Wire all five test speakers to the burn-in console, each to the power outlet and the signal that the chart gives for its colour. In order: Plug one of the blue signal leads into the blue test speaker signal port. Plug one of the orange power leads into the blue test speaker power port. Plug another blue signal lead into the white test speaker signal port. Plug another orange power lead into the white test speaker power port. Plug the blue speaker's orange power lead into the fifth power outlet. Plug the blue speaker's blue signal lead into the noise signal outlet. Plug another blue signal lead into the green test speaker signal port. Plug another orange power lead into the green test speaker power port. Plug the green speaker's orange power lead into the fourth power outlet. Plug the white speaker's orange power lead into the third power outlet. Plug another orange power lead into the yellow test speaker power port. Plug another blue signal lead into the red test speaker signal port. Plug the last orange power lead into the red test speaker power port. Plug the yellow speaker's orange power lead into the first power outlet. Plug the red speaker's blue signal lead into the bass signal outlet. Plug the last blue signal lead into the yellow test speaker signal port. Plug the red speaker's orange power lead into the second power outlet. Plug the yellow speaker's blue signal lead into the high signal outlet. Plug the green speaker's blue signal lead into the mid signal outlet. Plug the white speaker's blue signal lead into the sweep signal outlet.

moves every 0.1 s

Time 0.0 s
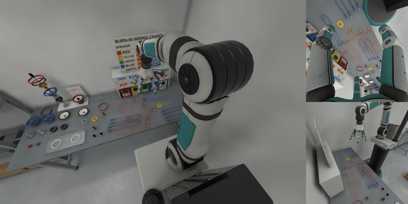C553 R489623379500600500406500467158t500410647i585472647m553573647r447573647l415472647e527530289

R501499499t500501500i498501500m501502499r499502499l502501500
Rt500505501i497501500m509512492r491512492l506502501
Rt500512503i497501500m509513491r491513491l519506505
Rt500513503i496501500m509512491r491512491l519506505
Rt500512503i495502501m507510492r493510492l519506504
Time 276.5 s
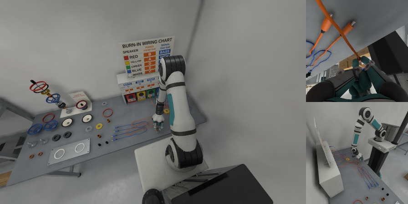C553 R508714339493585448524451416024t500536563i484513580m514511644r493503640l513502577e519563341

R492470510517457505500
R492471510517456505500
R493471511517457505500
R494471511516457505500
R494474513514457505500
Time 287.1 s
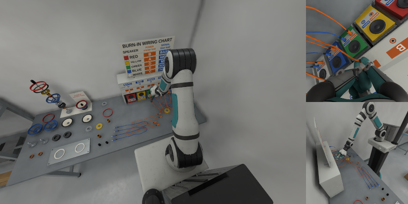C553 R498687424470571563487431571034t500538564i484513580m511515646r489515647l513502577e524554334

R499499504t500496526
R499499503
Rt500497526m499500500r501503500
Rm498501501r501506501
Rm498502501r501508502
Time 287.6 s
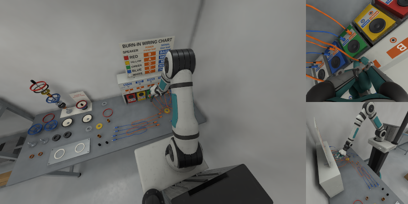C553 R497687425470571563487431571031t500537563i484513580m511514646r489512645l513502577e524555334

Rm493495499r508496499
Rm491491496r509494498
hold
Rm494497497r506499499
Rt500496526m496501499r505501500
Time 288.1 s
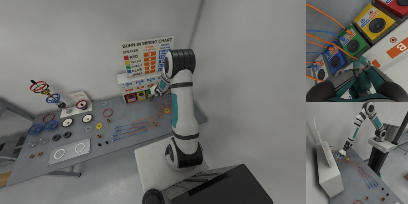C553 R497687426470571564487431571024t500537564i484513580m508507646r491508645l513502577e524555334

Rm496503500r505502500
Rt500497526r506502499
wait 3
R500498502
R499496504
R499494506
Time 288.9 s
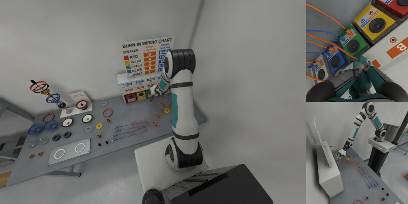C553 R497687426470571563487431571024t500537564i484513579m509508646r491508645l513502577e524554334

R498494508t500496526m496504500r506503500
R498494510m496506501r505506501
R497494511m497509503r504508502
R497494510t500498526r503511504
R497495509m497511504
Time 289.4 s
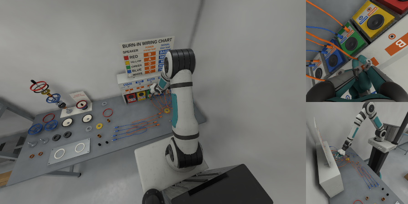C553 R496685429470572563487432572022t500537563i484513580m510504644r491503643l513502577e524554335

R498496508
R498497508501500501500
hold
R498499507
hold
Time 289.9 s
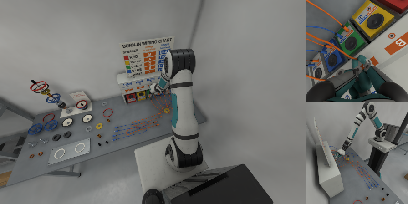C553 R496685429470572563487432572022t500537563i484513580m510503643r491502643l513502577e524555335

hold
R498499505
R499500503
R500500500
R501501498
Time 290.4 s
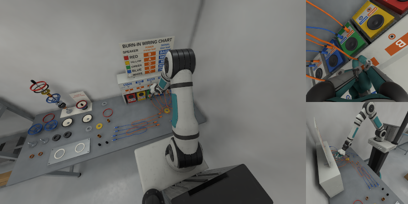C553 R497685428470571563487431572024t500538563i484513579m510506645r491506645l513502577e524554335

R501501498
R501500498
R500500499
R500499500t500498525
Rm496503500r504504500
Rt500498525r505503500
Rm505507500r495507500
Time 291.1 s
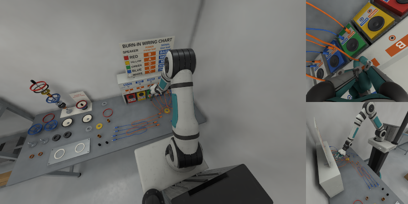C553 R497686427470571563487431571027t500537563i484513580m510510647r491510647l513502577e524554334

hold
Rt500497525m505507500
Rm505507499r496507499
Rm504507500r495508500
Rt500496525r496507500
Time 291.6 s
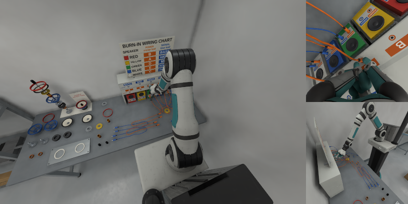C553 R497685427469571563487431571042t500538564i484513579m516519645r485519646l513502577e524554334

Rt500496525m501503501r498504501
hold
Rm500501501
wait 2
R501498498
R502497495
R503492491
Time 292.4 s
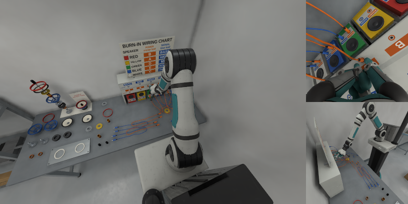C553 R497685426469571563487431571047t500538564i484513579m517523647r483523647l513502577e524554333

R505487488
R507484481498501501500
R508484476496503502500
R509491472491509503500
R509500472486515503500
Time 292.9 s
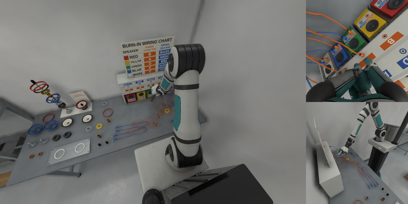C553 R501679416471574560494436576047t500537563i484513579m517523647r483523647l513502577e526546324

R507507478486517503500
R505511484488516502500
R504514487488516501500
R504513487489516501500
R504515486488518500500
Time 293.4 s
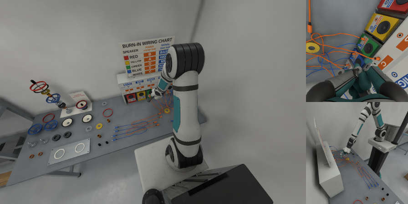C553 R504685407485586549521455587047t500538564i484513579m517523647r483523647l513502577e524545322

R505518484488523498500
R505521483487526497500
R505522482489527495500
R504522482491527494500
R505521483494526492500
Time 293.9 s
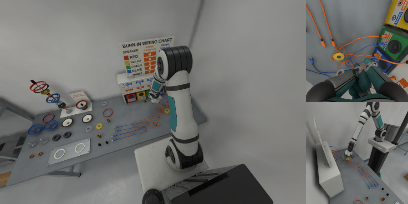C553 R507696397509595531557470576047t500537563i484513579m517523647r483523647l513502577e517550327

R506522482495526491500
R506524482498527488500
R506526481501528485500
R506526481505526484500
R506526481509524483500
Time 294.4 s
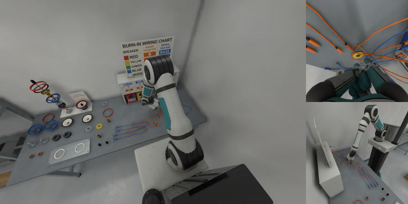C553 R511710388542589517578455542047t500538564i484513579m517523647r483523647l513502577e504563335

R506522484509519484500
R504515489508512489500
R503507494505506494500
R502502497
hold
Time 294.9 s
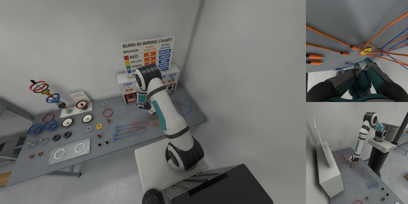C553 R513716383561578516575437520047t500537563i484513579m517523647r483523647l513502577e495573339

hold
R499504498500498500500
R497510497500496500500
R496517496500494500500
R496521497500493500500
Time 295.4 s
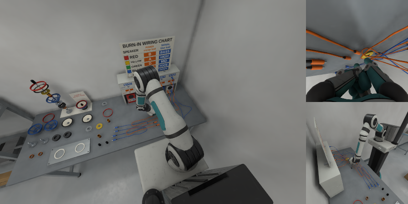C553 R511722382560578520573437525047t500537563i484513579m517523647r483523647l513502577e493576340

R498520498501495500500
R499516498501497501500
R501510499500499501500
R501505499
hold
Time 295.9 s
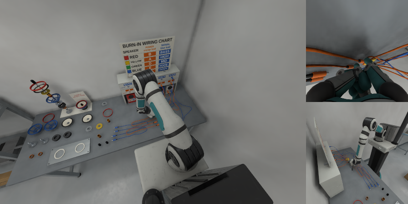C553 R510729381559578522573437528047t500538564i484513579m517523647r483523647l513502577e490582341

hold
hold
Rm495493501r505494501
Rm492489496r508490497
Rm491488495r509489496
Rt500498526m490487493r509488493
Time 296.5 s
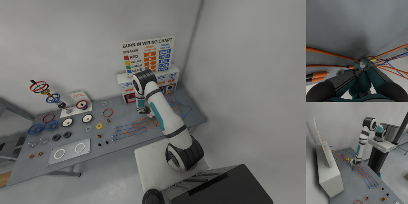C553 R510728381559578522573437527034t500537563i484513579m512515645r488515645l513502577e490582341

Rm490487491r510488492
Rm488488490r511488491
Rr513489490
Rr515491490
Rt500496525r517493489
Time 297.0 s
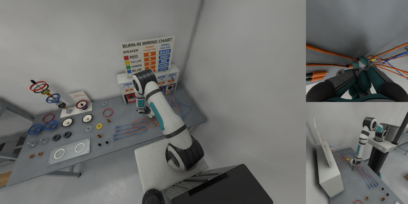C553 R510728382559578522573437527028t500538564i484513579m511509642r490509642l513502577e490582342

Rr518494490
Rr518495490
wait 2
R501500500
R501496500
R500489500
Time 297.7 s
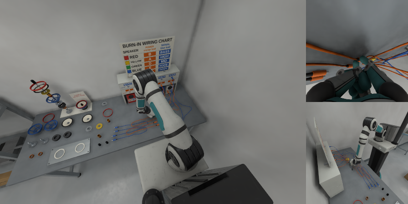C553 R510727382559578522573437527026t500538564i484513579m513506641r492507641l513502577e490582341

R500481500498499502500
R497474501494498505500
R494471502490496509500
R491472503488493514500
R489475504487491518500
